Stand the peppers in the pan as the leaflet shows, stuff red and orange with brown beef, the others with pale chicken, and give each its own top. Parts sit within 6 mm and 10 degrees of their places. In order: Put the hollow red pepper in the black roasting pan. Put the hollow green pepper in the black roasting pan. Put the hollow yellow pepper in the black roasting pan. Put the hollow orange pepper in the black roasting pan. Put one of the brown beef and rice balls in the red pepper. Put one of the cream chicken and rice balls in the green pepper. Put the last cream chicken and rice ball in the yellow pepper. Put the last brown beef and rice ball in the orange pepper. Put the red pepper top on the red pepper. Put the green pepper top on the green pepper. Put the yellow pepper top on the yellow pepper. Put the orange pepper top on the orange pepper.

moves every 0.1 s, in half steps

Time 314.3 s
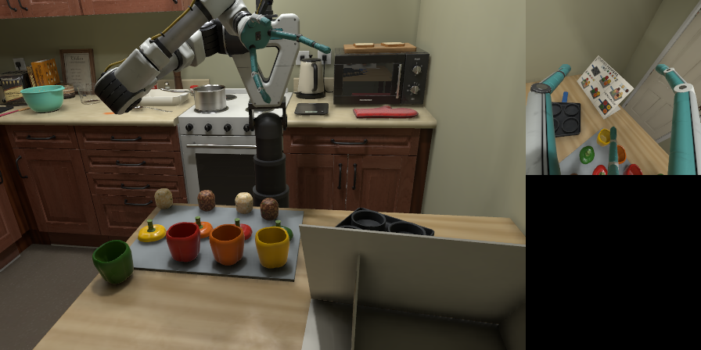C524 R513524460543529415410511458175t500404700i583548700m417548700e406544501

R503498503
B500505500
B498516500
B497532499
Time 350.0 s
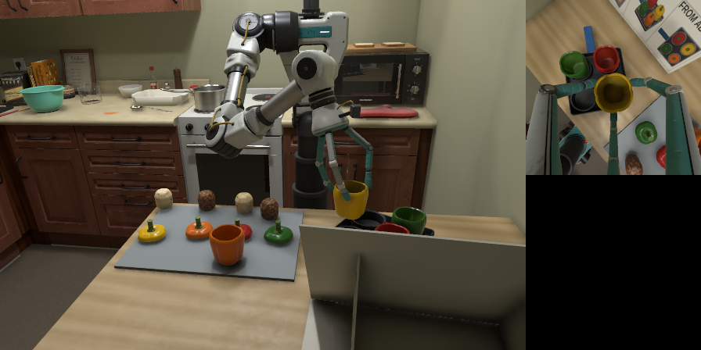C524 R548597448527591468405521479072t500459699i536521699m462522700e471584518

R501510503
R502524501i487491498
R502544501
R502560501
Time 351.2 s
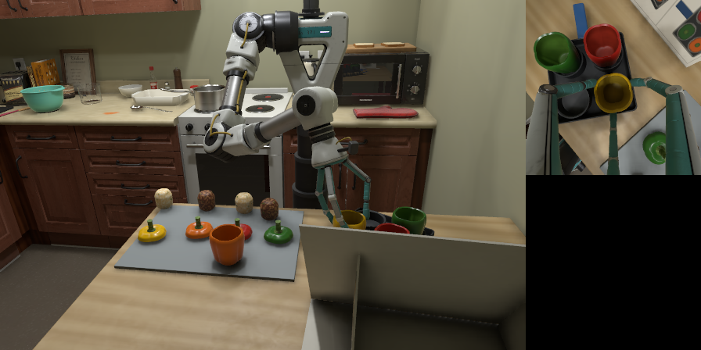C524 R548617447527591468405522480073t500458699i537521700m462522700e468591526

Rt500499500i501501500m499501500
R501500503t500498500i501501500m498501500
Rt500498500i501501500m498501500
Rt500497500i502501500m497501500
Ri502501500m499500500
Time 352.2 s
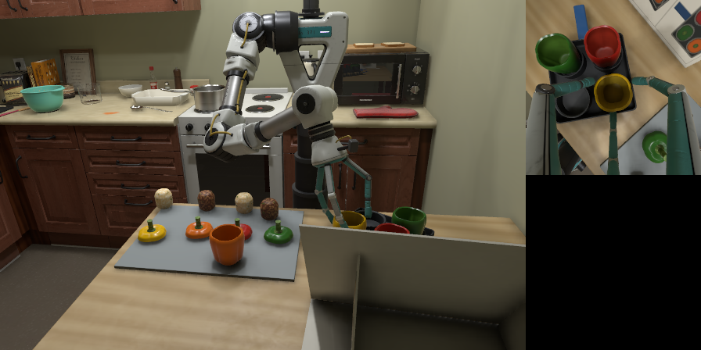C524 R548615447527591468405522480084t500452699i542524700m458524700e468591526

R461418495500502500500t500495500i504503500
R425428490500506500500e456472487
R394450486500508500500
R375466483500508500500
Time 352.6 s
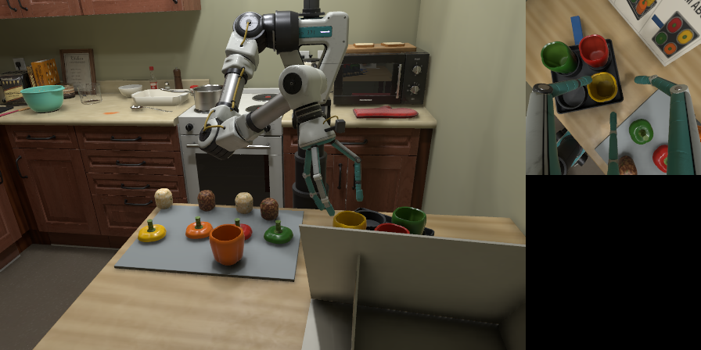C524 R537603446527591467404522482094t500447699i546527700m454527700e463587523

R370476481500508500500
R368484480500510500500
R370486481499512502500e424480528
R370490481499512502500
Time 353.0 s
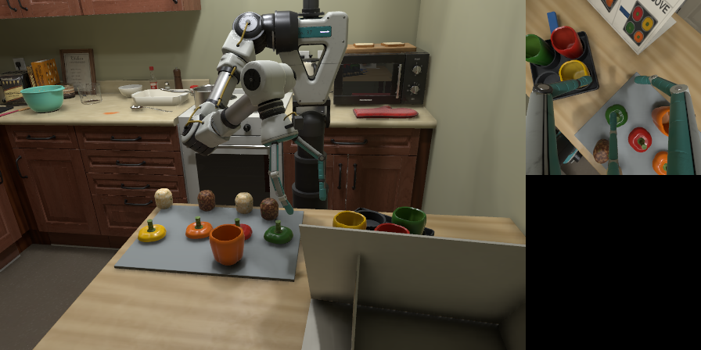C524 R515600442525590466403522487094t500447699i546527700m454527700e450585528

R370492481501510503500
R368498480502510501500
R373500480500510500500
R378504482500508500500
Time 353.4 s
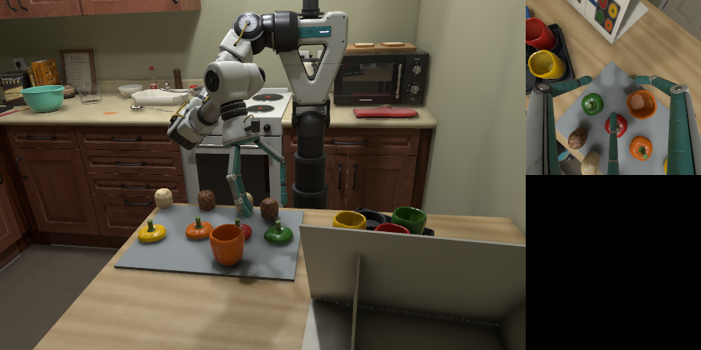C524 R493600438523591465403522493094t500447699i546527700m454527700e439581533

R396506487499506502500
R420506490499504502500
R451504494
R475500497500502500500
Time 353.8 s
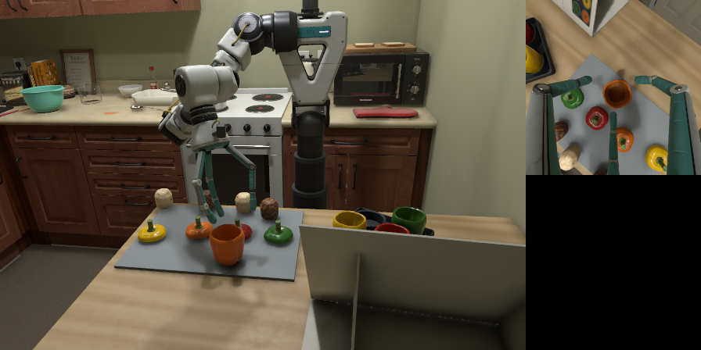C524 R478601436522591464402522496094t500447699i546527700m454527700e433579537

hold
hold
hold
R504508501
R504522501e493504512
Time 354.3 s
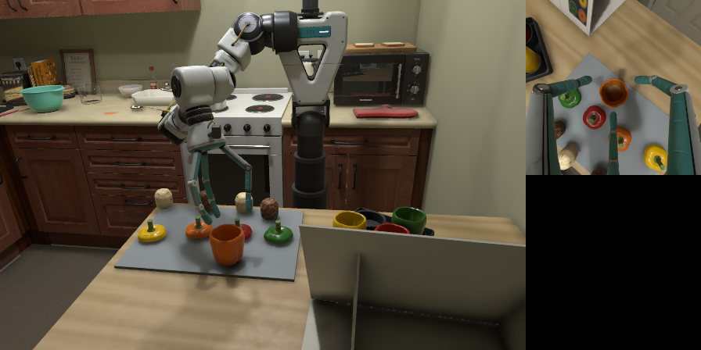C524 R476601435522591464402522496094t500447699i546527700m454527700e433579537

R501542503
R499554502
R501558503
R504554501t500503500i498498500m502499500
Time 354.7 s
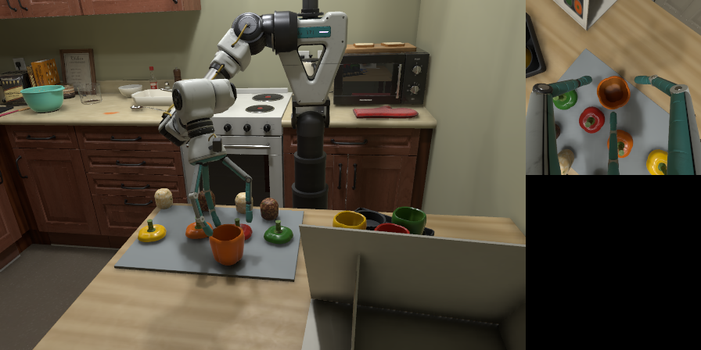C524 R476608435522591464402522496094t500447699i546527700m454527700e432581540

R504542501i497498500m503498500
R502530501t500507499i491495499m509495499
R501518503t500504500i497498500m503498500
R501510503t500505500i496498500m504498500
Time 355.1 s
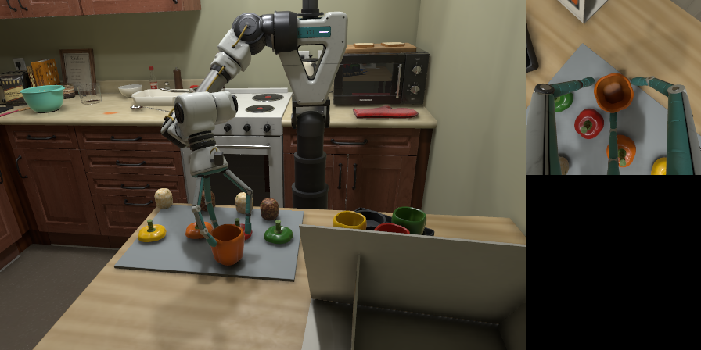C524 R476616435522591464402522496080t500453699i539523699m460523699e433583542

Rt500505500i496498500m499500500
Rt500505500
Rt500505500i501500500m499500500
Rt500503500i496497500m505497500
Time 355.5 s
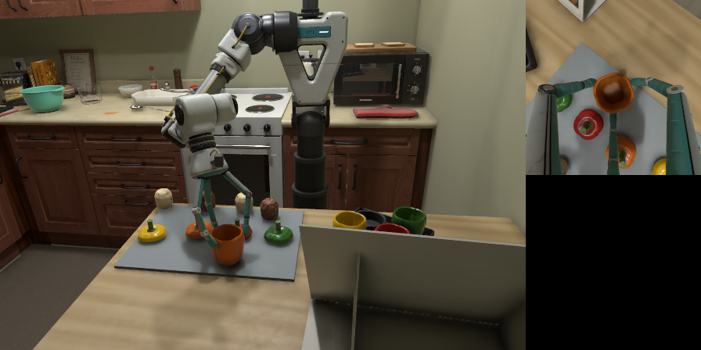C524 R476617435522591464402522496077t500457699i538523699m459523699e433584543

Rt500506499i490494499m511494499
Rt500510498i483490497m516491497
R504498501i484491497
R504498501t500510499m514493498
R504490501
R505478504
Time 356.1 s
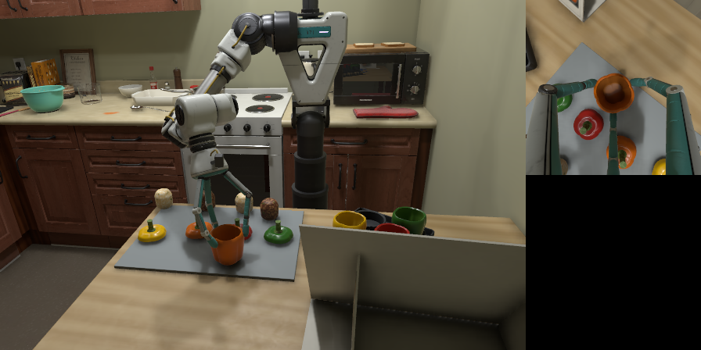C524 R476617435522591464402522496073t500459699i537521699m462522699e433584542

R519460507
R545446518
R573438527500502500500
R598438534
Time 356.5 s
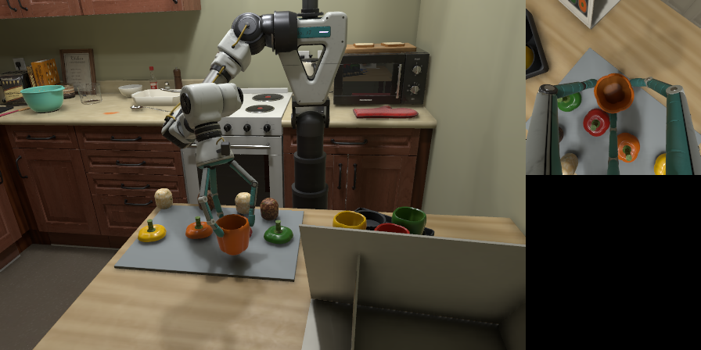C524 R480611436522591464402522496073t500459699i537522699m462522699e435583540

R611440540500502500500
R615444541500502500500e544506464
R619450543500504500500e550506462
R621452543
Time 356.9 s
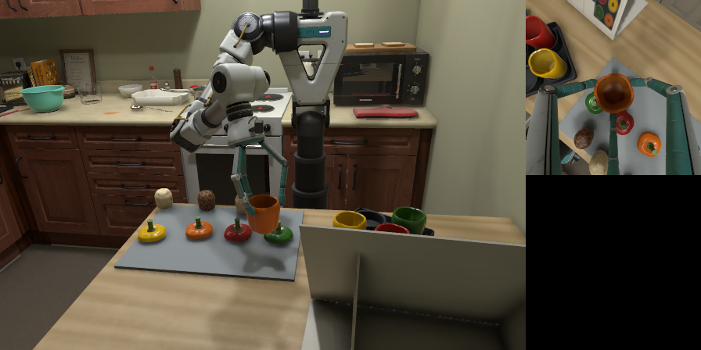C524 R500601443521591463402522498073t500459699i537521699m462522699e442585534

R621456543500504500500
R622460546
R622464544500502500500
R624470545500502500500
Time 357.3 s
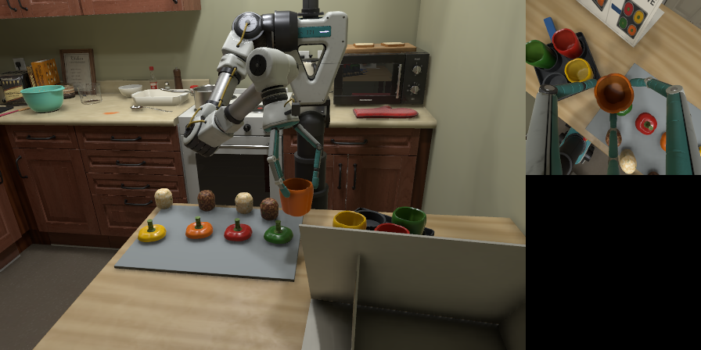C524 R519594451520591463402521500073t500459699i537521699m462522699e455586527

R624474545500504500500e584504462
R625482547e580502465
R625488547e572494466
R626498545500502500500i486491498m514493498e568490469
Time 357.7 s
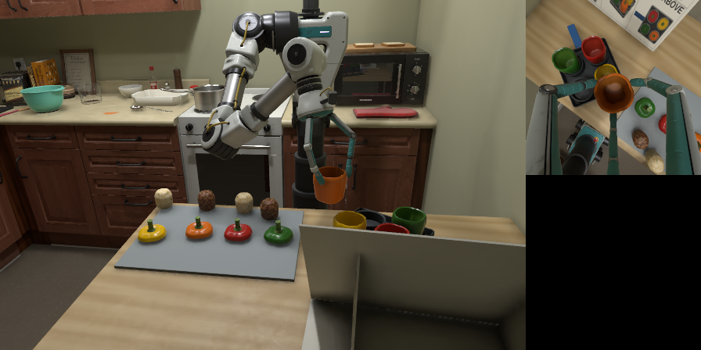C524 R540591458519591462402521502073t500459699i537521699m462522699e469587521

R621508543e565492476
R613520540501502498500e565502487
R596526536e555508496
R573524529e542510504
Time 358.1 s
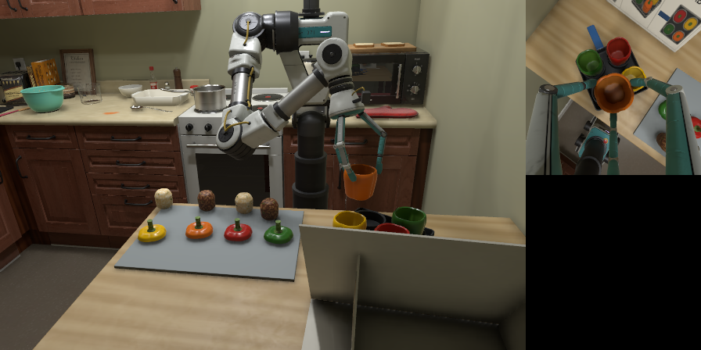C524 R559594464519591462402521503072t500459699i537521699m462522699e480586518

R545518518
R522508511
R509504506500500500500
hold
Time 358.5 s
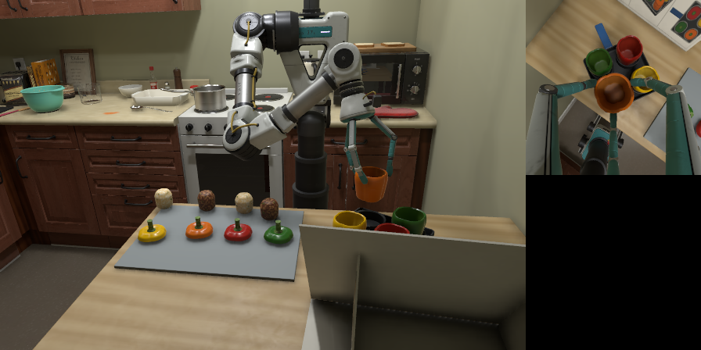C524 R564597467519591462402522503072t500459699i537521699m462522699e483587518

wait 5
R501498503
hold
hold
R502510501500498500500
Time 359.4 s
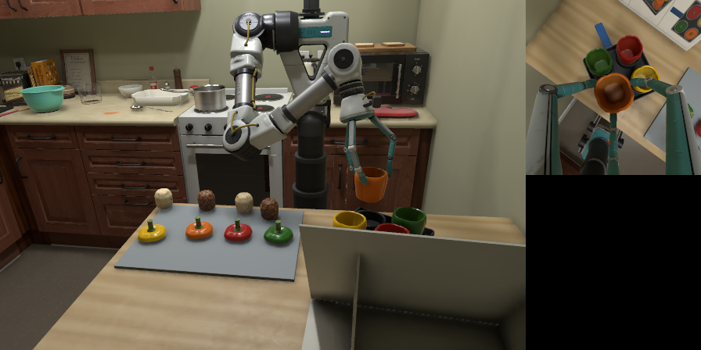C524 R564597467519591462402522503072t500459699i537521699m462522699e483588518

R502524501500494500500
R501548503499488502500
R501562503499484502500
R501568503e460516525
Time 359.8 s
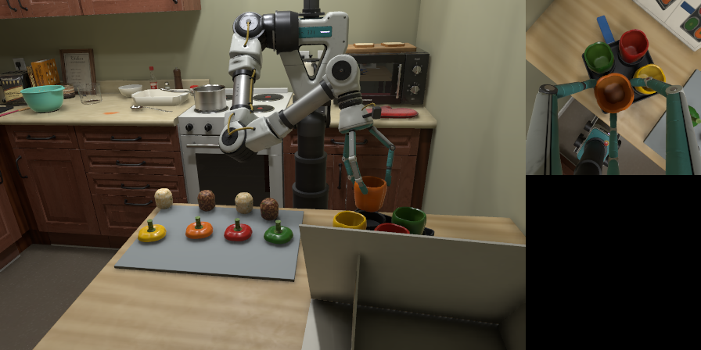C524 R564605467521591464402521497072t500459699i537521699m462522699e480590521

R501564503500492500500
R503556503
R503548503
R503538503
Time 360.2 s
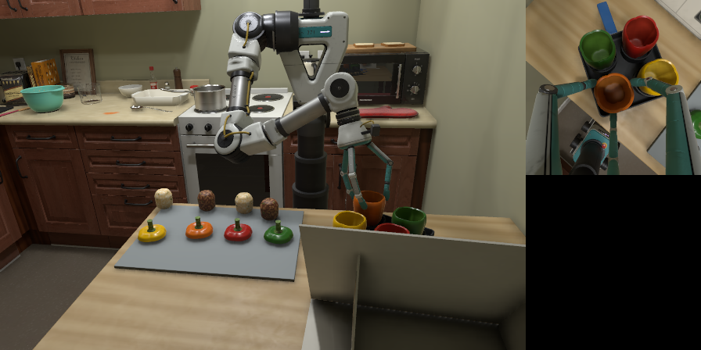C524 R564614467522591464402521495072t500459699i537521699m462522699e476592525

R501528503t500507499i490493498m510494498
R502518501t500502500i496498500m504498500
Rt500499500i501500500m499500500
Rt500499500i501501500m499501500
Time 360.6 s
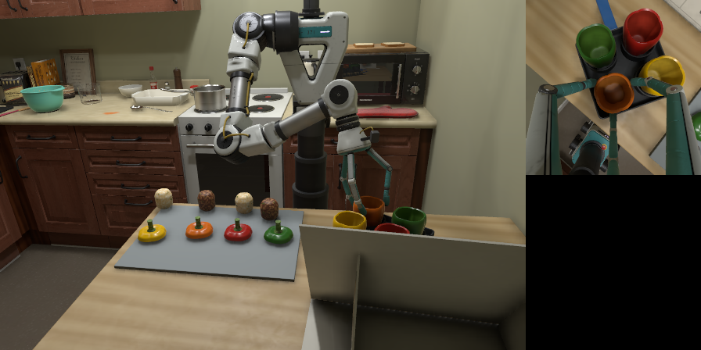C524 R564618467522591464402521494077t500457699i539522699m460523699e475593527

R503500503t500498500i501501500m499501500
Rt500498500i502501500m498501500
Rt500497500i502501500m498501500
Ri502501500
Rt500498500m501500500
R502490501m501500500
R502476501t500499500
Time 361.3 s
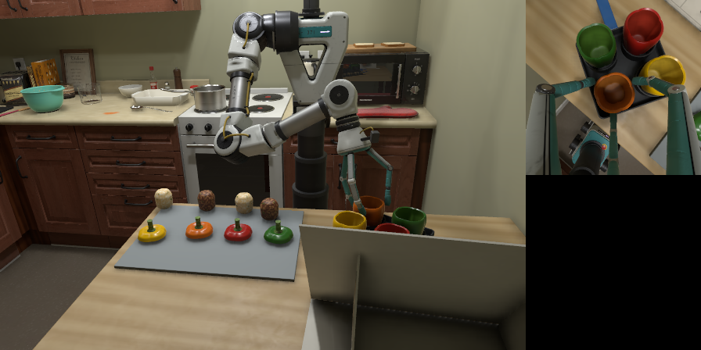C524 R564617467522591464402521494082t500454699i541524699m459524699e475593527

R497452503500498500500t500506500i495497500m504497500e499484480
R488428504501496503500t500511500i490494500m509494500e499476470
R464422509502488505500t500503500i496498500m504497500e480470469
R430434513507478509500t500507500i491495499m510494499e453468477
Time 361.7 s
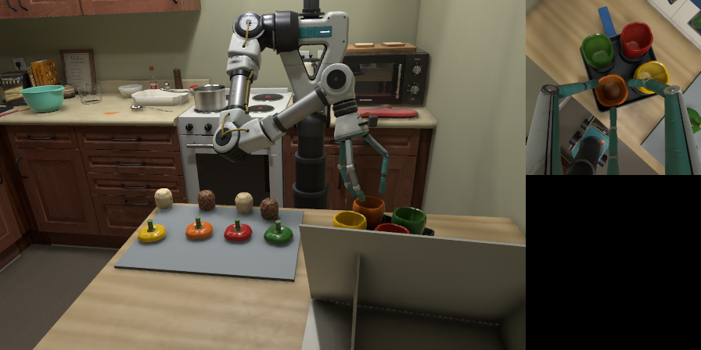C524 R562608467522591465402521492066t500462699i534519700m465520699e475590523

R407458519509468514500t500512498i486492497m515491497e427470488
R397476522512462518500i485492497m515492497e410464493
R401486521512458518500t500498501i503502501m497502501e397446488
R408492520512458518500e385422481
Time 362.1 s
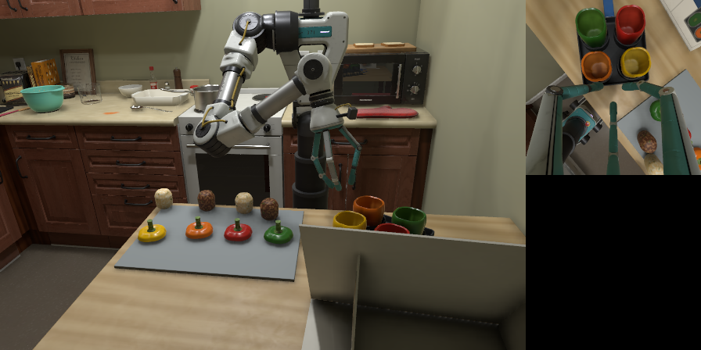C524 R544603471520595476405512471048t500468699i525515698m475515698e462584521

R414496518512458518500e380406478
R417498519514460519500e385396480
R417500519514460519500e394392486
R417500519514460519500e402390493
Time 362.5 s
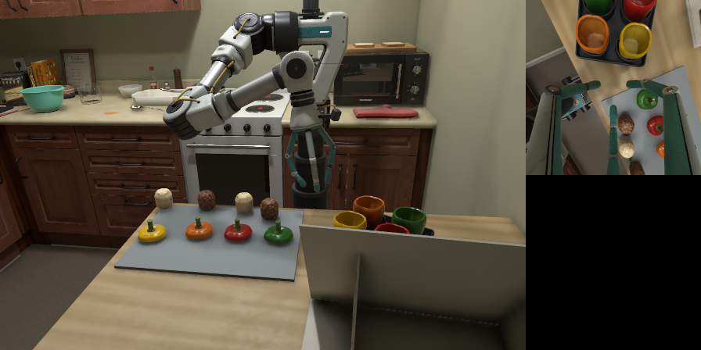C524 R529604474514598486413505450058t500465700i530518699m470518699e443568517

R414502517514458519500e414404505
R410504520515458517500e425422516
R408506522513460516500e428428525
R403510522511464515500e431440533
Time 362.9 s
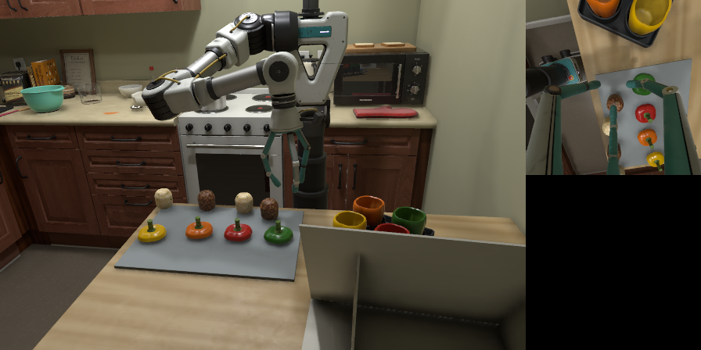C524 R513605478506600496427502431058t500465700i530518699m470518699e430554519

R410510521509470514500e441454535
R429510517506478511500
R454506512506486507500
R478502506
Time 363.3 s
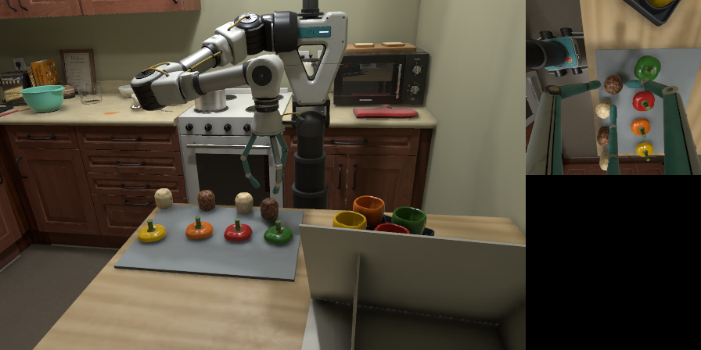C524 R502606480501600500436500423058t500465700i530518699m470518699e422548524

R494500504
hold
hold
R503508503
R501522503
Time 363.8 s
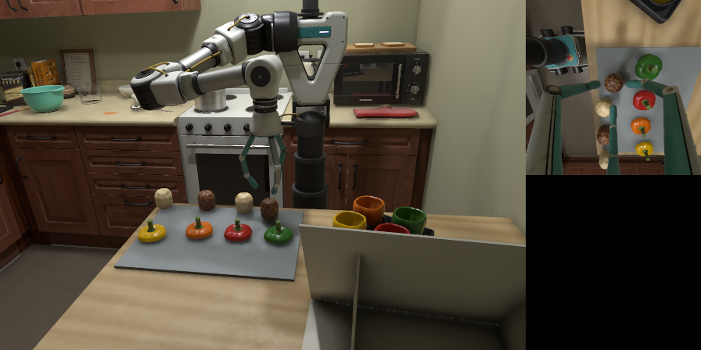C524 R501607481501600501437501423058t500465700i530518699m470518699e421548524

R501540503
R499552502
R501554503
R502550501t500502500i498499500m502499500
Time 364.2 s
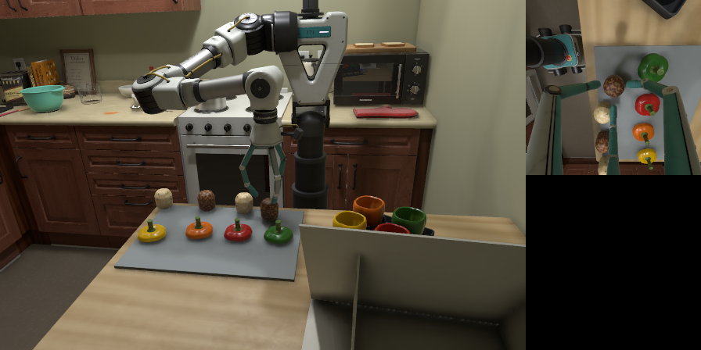C524 R500615481501600501437501423058t500465700i530518699m470518699e422552526

R502538501t500504499i496497499m504497499
R504528501t500511497i487492497m513492497
Rt500502500i498499500m502499500
R503506503t500497501i503502501m497502501
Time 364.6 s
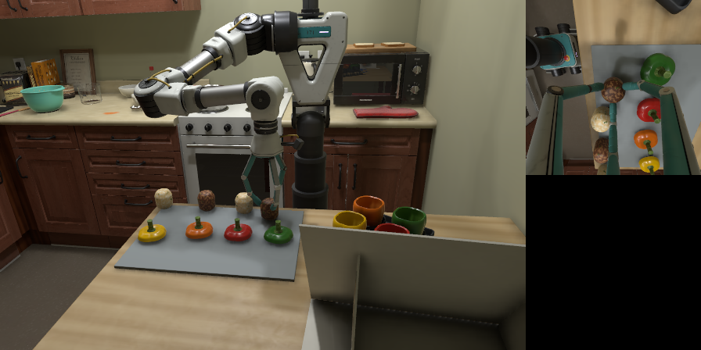C524 R501620481501600501437501423041t500473698i523513698m477513698e422554527

Rt500494502i506504502m494504502
Rt500502501i499499501m501500501
Rt500505500i496498500m503498500
Rt500505500m504498500
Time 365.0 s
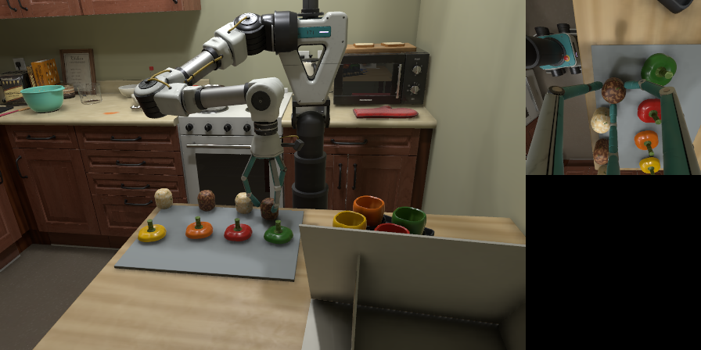C524 R501621481501600501437501423047t500471700i526515700m474515699e422554527

Rt500506500i499500500m504498500
Rt500501500i499499500m501500500
Rt500509497i488493497m511493497
Rt500516494i477486492m521487492
Rt500522493i471483489m528483490
Rm527484490
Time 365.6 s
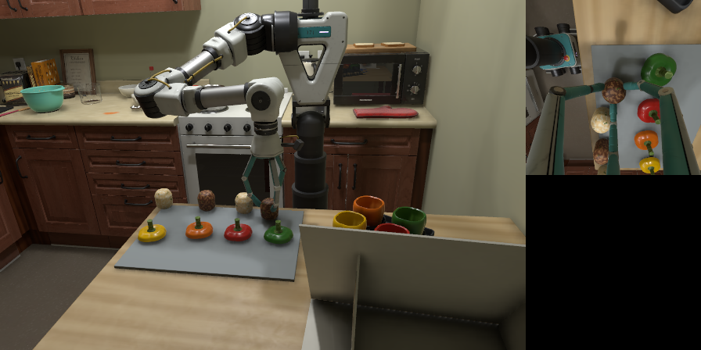C524 R501621481500600501437501423040t500475698i523514699m477513699e422554527

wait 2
R502488501
R504476500
R517460490
R535448477500498500500
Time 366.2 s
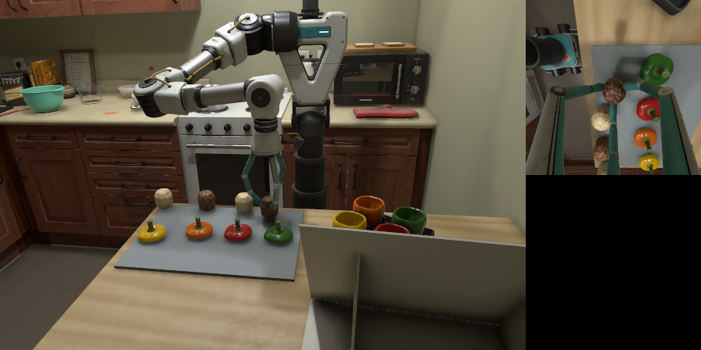C524 R501618481500600501436501423039t500475698i523514699m477513699e422553526

R560440457
R580436444500496500500
R597436433500496500500e578458412
R603438429499494502500e585446411
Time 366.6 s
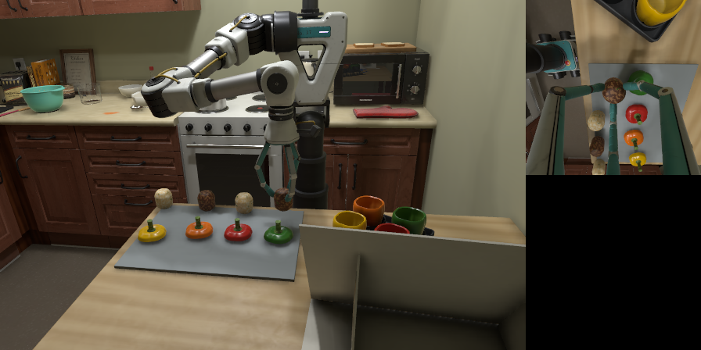C524 R510610474501600501438501422039t500475698i523514699m477513699e433551515

R607442426e591444416
R607448426498494499500e598458427
R607454424498494499500
R607460424498494499500m527486490
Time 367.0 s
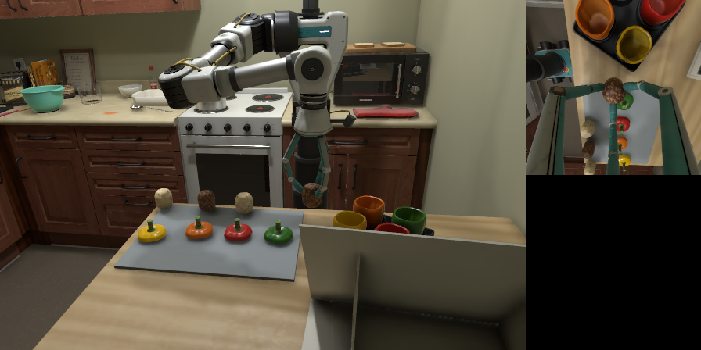C524 R529600459500600501440501420039t500475698i523514699m477513699e450542501

R610468423498494499500
R611476421498494499500
R613484422498494499500
R611496421
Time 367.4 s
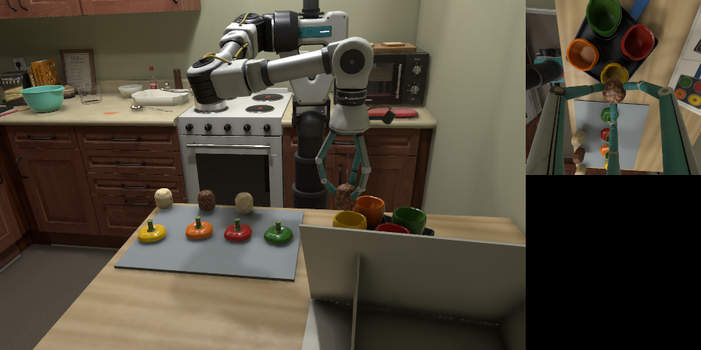C524 R547596446500600501443501418039t500476698i523514699m478514699e470538493

R607510426498496499500
R598522431
R576526448
R553524463496498500500
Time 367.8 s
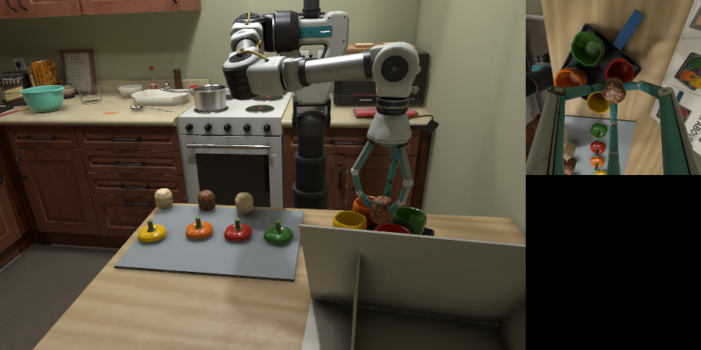C524 R564599434500600502445502417039t500476698i523514699m478514699e492536490

R529516481
hold
hold
R501498503
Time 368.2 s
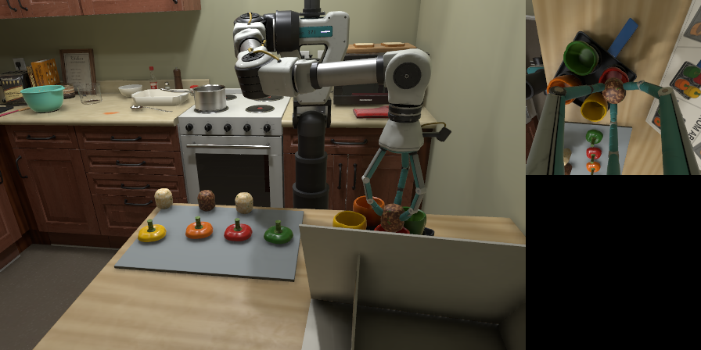C524 R568601431500600500445500416039t500476698i523514699m478514699e497536490

hold
hold
R501514503e503500499
R502530501
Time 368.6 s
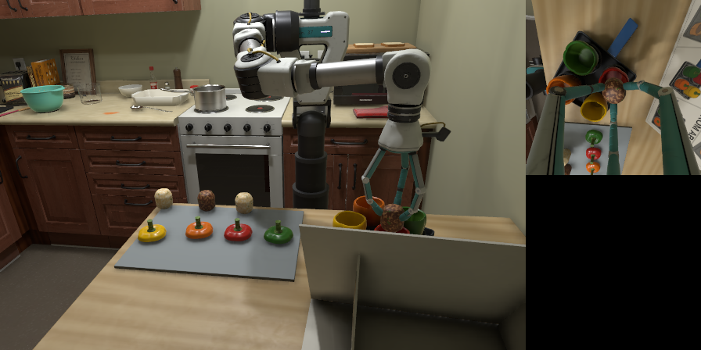C524 R567601431500600500445500416039t500476698i523514699m478514699e497536490

R502548501t500519495i472485490m526484490
R504554501
R503548503
R503536503t500514496i479488493m521489493
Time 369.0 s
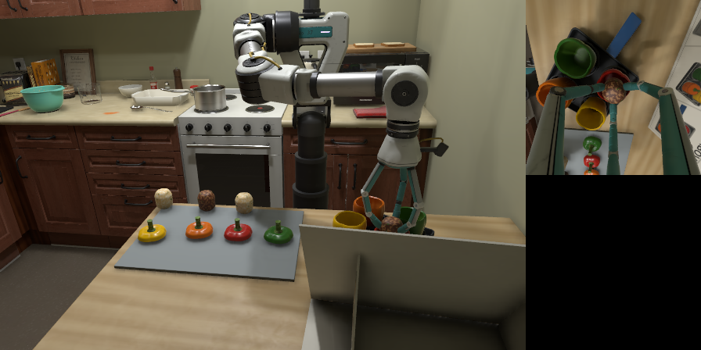C524 R568610431500600500445500416039t500476698i523514699m477513699e497540491

R501520503t500505499i493496498m507496498
R501510503500500500500t500499500i501500500m500501500
Rt500499500i501500500m499501500
Rt500499500i501500500
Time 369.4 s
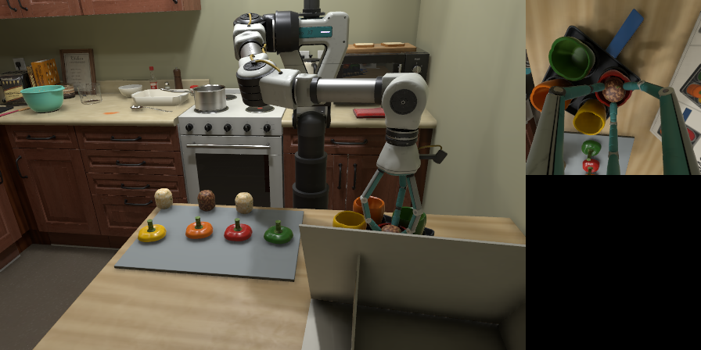C524 R567613431500600500445500416041t500474699i524515699m477514699e497541492

Rm498501500
Rt500498500
Rt500499500
Rm498501501
R501492503t500495500i505503500m493504501
R499478504t500493500i507504500m490505501
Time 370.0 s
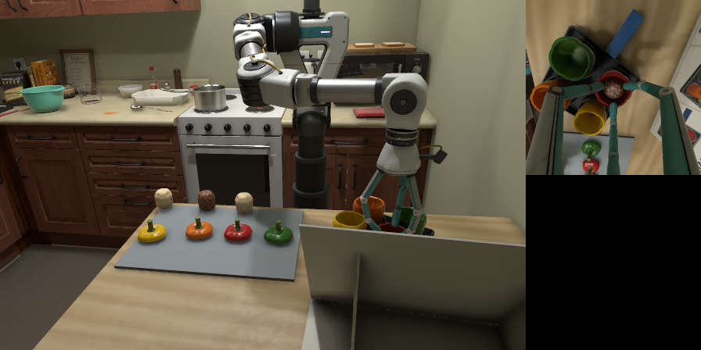C524 R568613431500600500445500416044t500472698i525515699m476514699e497541492

R481466516500502500500t500493501i508504500m489505501
R454460536500506500500t500496501i504501501m494503501
R423464558500512500500i500500501m501500500e387502503
R403472571500516500500m503499500e366510512
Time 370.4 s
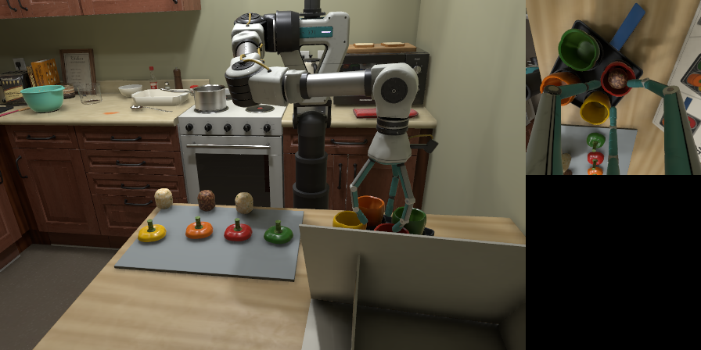C524 R563608434500600500444500417062t500465699i532518700m466519700e487541491

R391480580502518501500
R389486581502520501500
R388488583502522501500
R390492581502524501500
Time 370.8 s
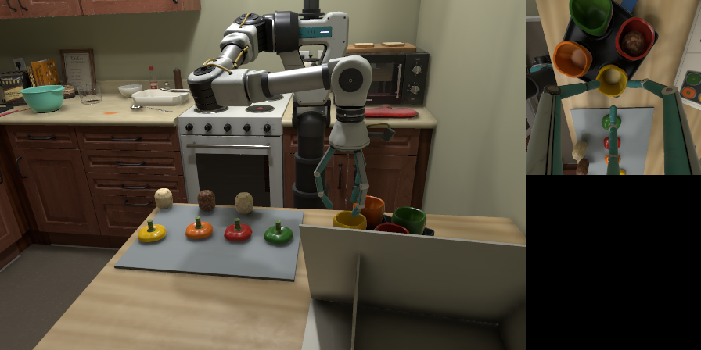C524 R543605448501600499434500425059t500465699i531518700m469518700e464544496

R390494583502524501500
R390496581502526501500
R390498581502526501500e384504564
R390498581504526501500e386498571
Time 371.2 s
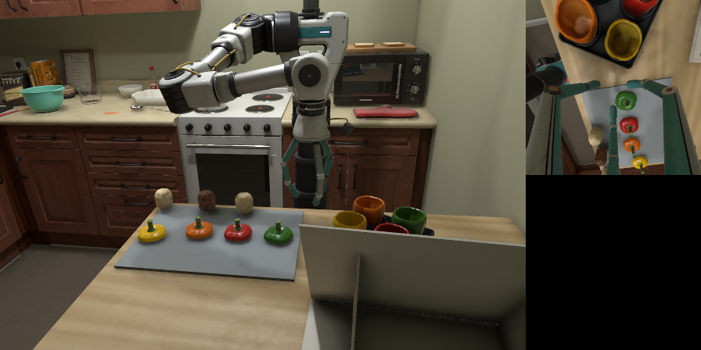C524 R524604461501600499424500435059t500465699i531518700m469518700e444546505

R390500581504526501500e387494578
R390500581502524501500
R390504581502524501500
R390504581502522501500
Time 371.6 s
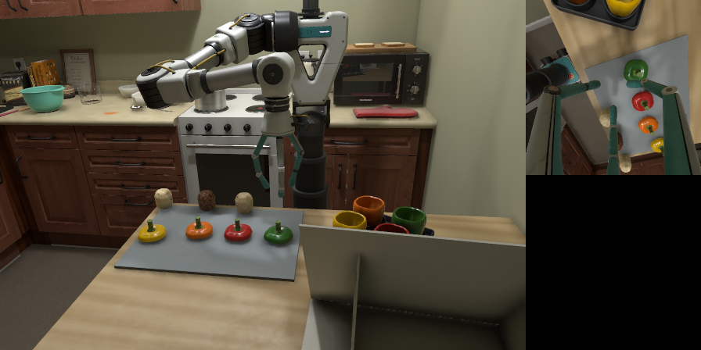C524 R505605474501600500415500447059t500465699i531518700m469518700e426545519

R393506580502520501500
R399508576502516501500
R413508567502512501500
R433506551502510501500
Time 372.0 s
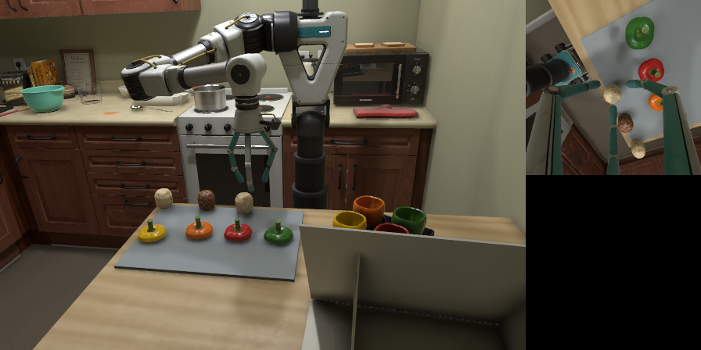C524 R490606486501600500411501455059t500465699i531518700m469518700e411543536

R459504533
R481500516
R495498507
hold
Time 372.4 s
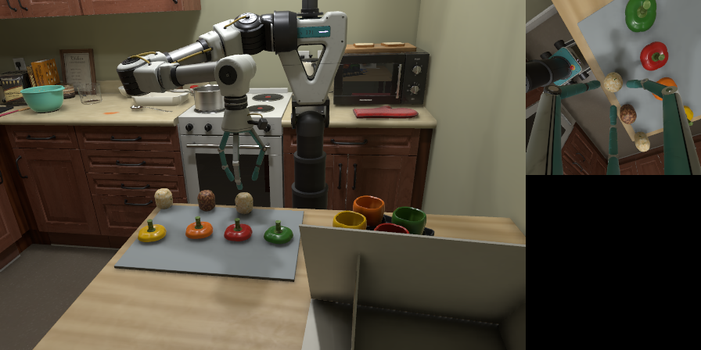C524 R482607491501600501409501458059t500465699i531518700m469518700e407541542

hold
R504508501
R504522501
R506542502
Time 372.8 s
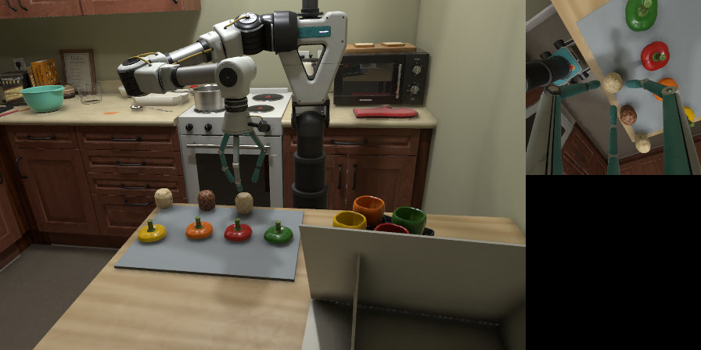C524 R482609491501600501409501458059t500465699i531518700m469518700e407542542

R503554503
R503554503
R503548503t500503500i497498500m502498500
R504536501t500504499i495497499m505497499
